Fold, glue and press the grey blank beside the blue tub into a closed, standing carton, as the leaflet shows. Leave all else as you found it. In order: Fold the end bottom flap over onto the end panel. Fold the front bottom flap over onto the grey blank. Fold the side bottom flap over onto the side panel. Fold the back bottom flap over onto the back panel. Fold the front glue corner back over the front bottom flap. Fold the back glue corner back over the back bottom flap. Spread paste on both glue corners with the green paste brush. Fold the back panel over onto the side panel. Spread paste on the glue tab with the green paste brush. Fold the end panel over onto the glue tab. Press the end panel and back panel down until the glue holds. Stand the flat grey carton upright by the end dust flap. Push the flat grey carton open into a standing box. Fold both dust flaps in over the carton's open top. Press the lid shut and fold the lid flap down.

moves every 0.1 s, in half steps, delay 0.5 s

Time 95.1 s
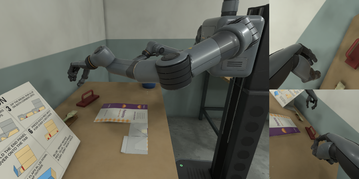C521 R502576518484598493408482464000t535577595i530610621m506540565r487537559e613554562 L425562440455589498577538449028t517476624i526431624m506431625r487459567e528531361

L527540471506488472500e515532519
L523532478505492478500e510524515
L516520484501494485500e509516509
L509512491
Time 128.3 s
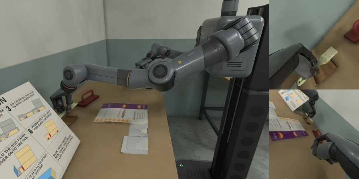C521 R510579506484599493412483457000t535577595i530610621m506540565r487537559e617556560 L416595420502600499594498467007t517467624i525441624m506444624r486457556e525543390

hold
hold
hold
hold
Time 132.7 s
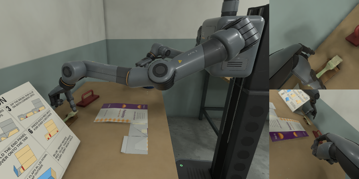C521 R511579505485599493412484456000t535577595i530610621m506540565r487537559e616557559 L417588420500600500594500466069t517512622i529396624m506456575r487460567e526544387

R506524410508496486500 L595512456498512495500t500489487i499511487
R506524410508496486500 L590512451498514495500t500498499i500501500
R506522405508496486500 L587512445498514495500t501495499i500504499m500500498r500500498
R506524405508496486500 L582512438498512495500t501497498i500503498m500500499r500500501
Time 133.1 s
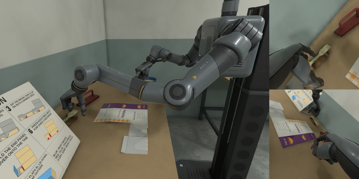C521 R512583488494600497412493454000t535577595i530610621m506540565r487537559e606561556 L433590411501600499592499460045t517495622i527411624m506456575r487460567e537555374

R503524406506496485500 L579510431498512495500t500498495i500502495m500500501r500500501
R503524406505496487500 L572510426498512495500t500500497i500501497m500500501r500500501
R505538421506498489500 L569510424498512495500t500497499i500503499
R505562446504498493500 L568512421500512496500t500499500i500501500
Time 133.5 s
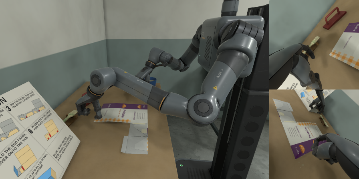C521 R514589469505600504413506451000t535577595i530610621m506540565r487537559e590567546 L453593401503600498588497452031t517486612i527421614m506456575r487460567e552563361

R501564473502498496500 L567510423500512496500
R500548491 L568510421498512495500
R500526500 L551516439497508496500
L526532469499504497500
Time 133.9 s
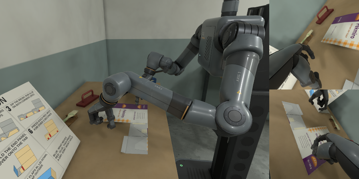C521 R515596447516598510416519450000t535577595i530610621m506540565r487537559e574571527 L470595384505600496583494444025t517483608i527425609m506456575r487460567e571563347

L504542493
L496546498
L499544497
L501542498
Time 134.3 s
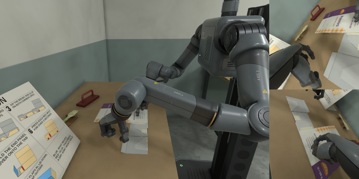C521 R515605443517598511416520449000t535577595i529610621m506540565r487537559e575572525 L484598368506600495578492438025t517482608i526426609m506456575r487460567e585560340

Ri500501499 L500534500
hold
hold
Li500498501
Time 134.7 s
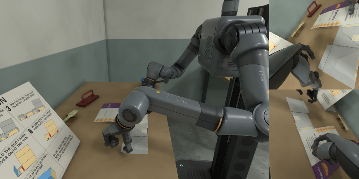C521 R515605443516598510416518449000t535577595i529609621m506540565r487537559e575572525 L484606367507600495577491437025t517482608i526426609m506456575r487460567e586561341

Ri500499501
L505506496i500498502
L513504493i500498502
L521504491
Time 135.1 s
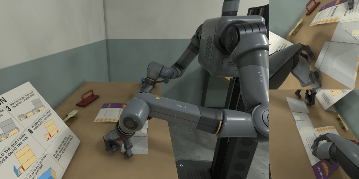C521 R515605443516598510416518449000t535577595i530611620m506540565r487537559e575572525 L485610367507600495577492437024t517482608i526427608m506456575r487460567e587563342

L524504490i500499501
L518502492
L507498495i500500501
L503488499
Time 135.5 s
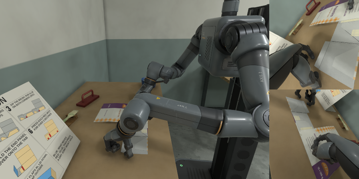C521 R515605443516598510416518449000t535577595i530610621m506540565r487537559e575572525 L486610367506600495578492437025t517482608i527425609m506456575r487460567e588562341

L500474504i500502500
L500464509496500500500i500503500
L501462514488500500500i500503499
L501462519481502501500
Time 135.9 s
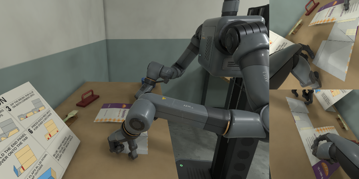C521 R515605443516598510416518449000t535577595i530610621m506540565r487537559e575572525 L489610365507600495578492438026t517482608i527423610m506456575r487460567e591562341

L501464523477502501500
L500466525475500500500i500501499
L499468527477500501500
L498470529476500503500
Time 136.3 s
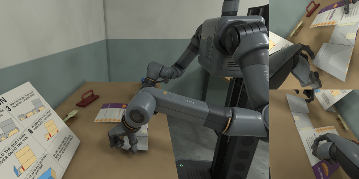C521 R515605443516598510416518449000t535577595i529609621m506540565r487537559e575572525 L489604366507599492578490438026t517482608i527424610m506456575r487460567e591561340

L501472532474502502500
Ri500500499 L501476535475502500500
L501480535477500501500
L500484537477500501500
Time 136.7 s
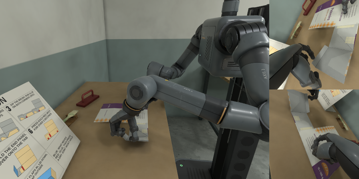C521 R515605443516598510416518449000t535577595i530610621m506540565r487537559e575572525 L490596370506597476578480441025t517482608i526426609m506456575r487460567e588558338

Ri500499501 L501486539477500501500
Ri500499501 L501490539479500500500i500499501
L501498539484500500500
L501506535490500501500
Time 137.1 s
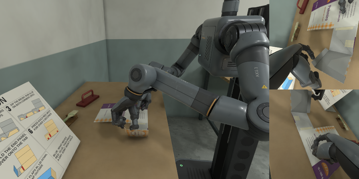C521 R515605443516598510416518449000t535577595i530610620m506540565r487537559e575572525 L490590377504591458578471445024t517482608i526426609m506456575r487460567e581557337

L501512535496500500500
L501516532
Ri500499501 L501520532
L498520529509500500500i500500499
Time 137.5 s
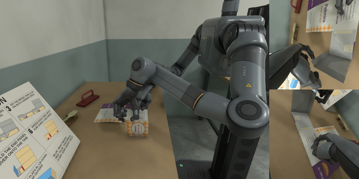C521 R515605443516598510416518449000t535577595i530610620m506540565r487537559e575572525 L491587386504582443579462451025t517482608i527425609m506456575r487460567e570557341

L496518525523500499500
L493514526533500498500
L492508532536500497500
L494506536535500499500
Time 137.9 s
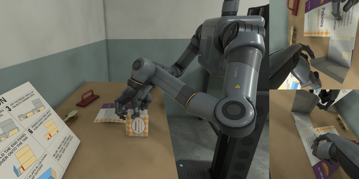C521 R515605443516598510416518449000t535577595i530610620m506540565r487537559e575572525 L491590393504581441579461452025t517482608i527425610m506456575r487460567e567559345

L495506534534502500500
L502508530536504501500
L504508525536504501500
L508510527535504503500
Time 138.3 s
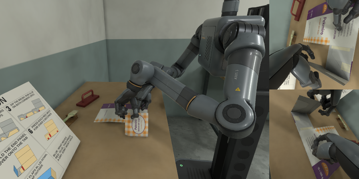C521 R515605443516598510416518449000t535577595i529610621m506540565r487537559e575572525 L490593400505591459578471445025t517482608i527425609m506456575r487460567e570562347

L510514528531506506500
L514524533526506510500
L520536538520508513500
L523548538516510513500
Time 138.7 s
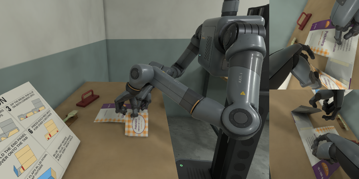C521 R515605443516598510416518449000t535577595i530610621m506540565r487537559e575572525 L490595408504599484577486437025t517482608i527425609m506456575r487460567e576566348

L522556530514510512500
L516550520510508510500
L508534511
L501518503
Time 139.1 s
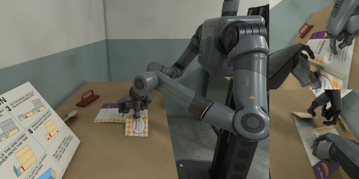C521 R515605443516598510416518449000t535577595i530610621m506540565r487537559e575572525 L493598414498600502574502433025t517482608i527425609m506456575r487460567e583568349

L498510499
Ri500499500
L497508501
Ri500499500
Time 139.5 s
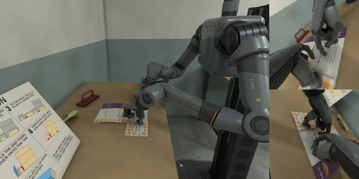C521 R515605443516598510416518449000t535577595i530610621m506540565r487537559e575572525 L497609420491599510569514429025t517482608i527425609m506456575r487460567e593571351

Lt500501501
hold
R500502504 L500508500
R500486504 L500512500
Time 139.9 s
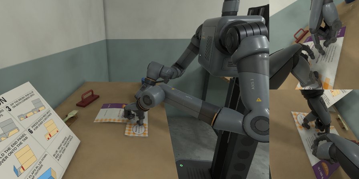C521 R515605443516598510416518449000t535577595i530610620m506540565r487537559e575572525 L497609420490599510569514429024t517482607i527425609m506456575r487460567e593571351

R507480520502502496500i500498501 Lt500501502
R521484545501506498500
R531496569501508498500i500501500
R536498576501508498500i500501500
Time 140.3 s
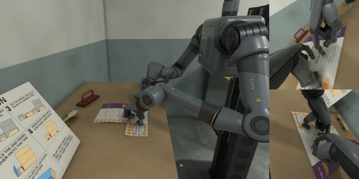C521 R515605443516598510416519449000t535577595i530611620m506540565r487537559e575572525 L497609420491599510569514429025t517482607i527425609m506456575r487460567e593571351

R533504573501508498500
R530514566501506498500
R520520547501504498500 Lt500502502
R509524521 L501512498
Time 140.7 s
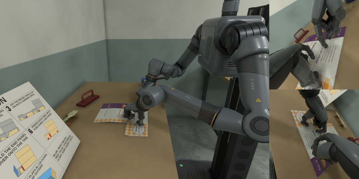C521 R519602452518598510415520452000t535577595i529610621m506540565r487537559e581572532 L497609420491599510569514429025t517482607i527425609m506456575r487460567e593571351

R500520504
hold
hold
hold
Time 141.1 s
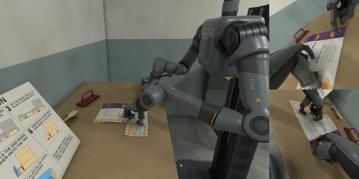C521 R526604466519598509413521456000t535577595i530610621m506540565r487537559e593571542 L497609421491599510569513429025t517482607i527425609m506456575r487460567e593571351

Lt501503503
hold
hold
L499514497
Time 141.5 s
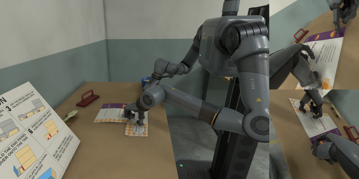C521 R526605466517598508412518456000t535577595i530610621m506540565r487537559e594571543 L497609421490599510569514429024t517482607i527425609m506456575r487460567e593571351

hold
Ri500500499 Lt502504502
hold
hold
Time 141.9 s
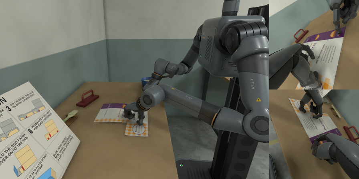C521 R526605466516598508412518456000t535577595i530610621m506540565r487537559e595571543 L497609421490599510569514429024t517481608i527425609m506456575r487460567e593571351

Ri500498501
Ri500498501
hold
Lt500505502
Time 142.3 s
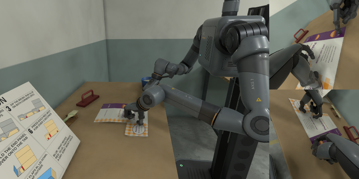C521 R526605466516598508412518456000t535577595i530610620m506540565r487537559e595571543 L497609420490599510569514429024t517481608i527425609m506456575r487460567e593571351

Ri500498501 L500514500
hold
Ri500497501
R499514502i500498501 Lt500504501
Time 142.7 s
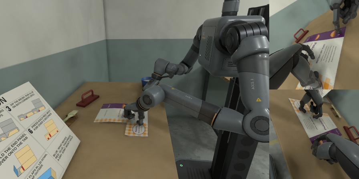C521 R526605466517598508412518456000t535577595i530610620m506540565r487537559e594571543 L497609420490599510569514429024t518482608i527425609m506456575r487460567e593571351

hold
hold
Ri500498502
hold
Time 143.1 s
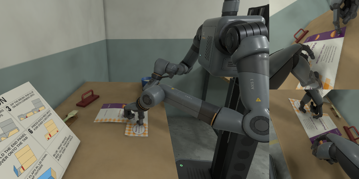C521 R526605466516598508412518456000t535577595i530610620m506540565r487537559e594571543 L497609421490599510569514429025t517482608i527425609m506456575r487460567e593571351

Ri500498501
hold
hold
Ri500499500
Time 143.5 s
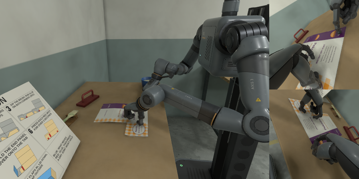C521 R526605466516598507412518456000t535577595i530610621m506540565r487537559e595571543 L497609421490599510569514429025t517483607i527425609m506456575r487460567e593571351

hold
hold
Lt501503502
hold
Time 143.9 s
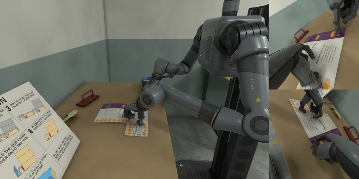C521 R526605466516598507412518456000t535577595i529610621m506540565r487537559e595571543 L497609421491599510569514429025t517483608i527425609m506456575r487460567e593571351

hold
hold
hold
hold
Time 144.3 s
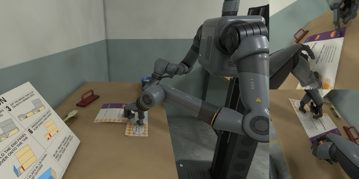C521 R526605466516598507412518456000t535577595i530610620m506540565r487537559e595571543 L497609421490599510569514429025t517483608i527425609m506456575r487460567e593571351

hold
hold
Ri500499501
hold
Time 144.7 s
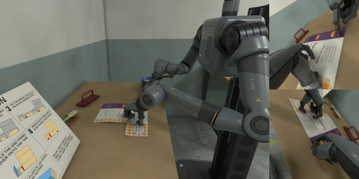C521 R526605466516598507412518456000t535577595i530610621m506540565r487537559e595571543 L497609421491599510569514429025t517482607i527425609m506456575r487460567e593571351

R499514502 Lt501503501
hold
Ri500499500
Ri500501500
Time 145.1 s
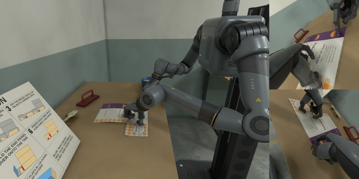C521 R526605466516598507412518456000t535577595i530610621m506540565r487537559e595571543 L497609421491599510569514429025t517482607i527425609m506456575r487460567e593571351

Ri500500499 L501504498
Ri500499500 L501488498
Ri500500499 L508480481
Ri500499500 L517484452t499499500
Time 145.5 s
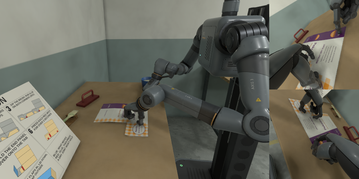C521 R526605466516598507412518456000t535577595i530610621m506540565r487537559e595571543 L497609420491599510569514429025t517482607i527425609m506456575r487460567e593571351

L524498436t499498499
L524510436e546470470
Ri500499501 L517518452e534480484
L505524478t500499500
